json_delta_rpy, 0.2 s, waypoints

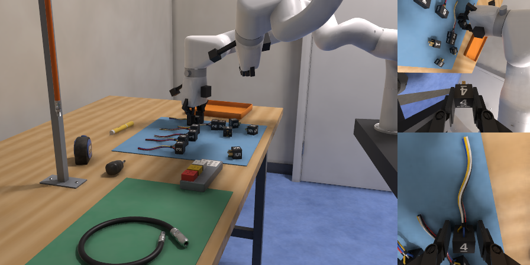R 758 -215 24, 0 0 -100, -45 -89 0, 44. L 579 -24 241, 6 -76 -64, 29 -60 74, 27. Camera 538 1186 415, 14 -94 -30, -99 -15 0

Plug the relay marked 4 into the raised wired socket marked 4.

{"right": {"position": {"x": 0.0, "y": 0.0, "z": -0.3}, "rotation": {"roll": 0.0, "pitch": 0.1, "yaw": 0.0}, "grip": 0.04}, "left": {"position": {"x": -0.1, "y": 0.1, "z": -0.2}, "grip": 0.00}}
